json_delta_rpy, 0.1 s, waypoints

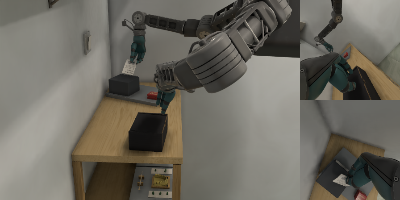R 643 -394 1030, 11 71 -70, -9 -69 -72, 0, tips 14 39 124, 21 48 125, 4 51 125, -12 47 122. L 351 123 1003, 26 -15 -95, -10 98 -18, 25, tips 15 -27 124, 21 -67 125, 4 -67 125, -12 -68 122. Base. Camera 86 1262 1473, 25 -90 -35, -96 -27 -1

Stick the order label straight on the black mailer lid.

{"right": {"position": {"x": -45.4, "y": 98.2, "z": -6.9}, "rotation": {"roll": 0.0, "pitch": 0.5, "yaw": 20.7}, "thumb": {"thumb_x": 2.3, "thumb_y": 15.0, "thumb_z": -5.4}, "index": {"index_x": -0.4, "index_y": -3.9, "index_z": -2.0}, "middle": {"middle_x": 0.3, "middle_y": -4.0, "middle_z": -2.0}, "ring": {"ring_x": 0.0, "ring_y": -0.1, "ring_z": 0.0}}, "left": {"position": {"x": -0.5, "y": 0.6, "z": 0.8}, "rotation": {"roll": -0.1, "pitch": 0.5, "yaw": -0.5}, "thumb": {"thumb_x": 0.1, "thumb_y": 0.3, "thumb_z": 0.1}, "index": {"index_x": 0.0, "index_y": 0.3, "index_z": -0.1}, "middle": {"middle_x": 0.0, "middle_y": 0.2, "middle_z": -0.1}, "ring": {"ring_x": 0.0, "ring_y": 0.1, "ring_z": 0.0}}, "base": {"forward": 0.0, "left": 0.1, "turn_left": 0.0}}
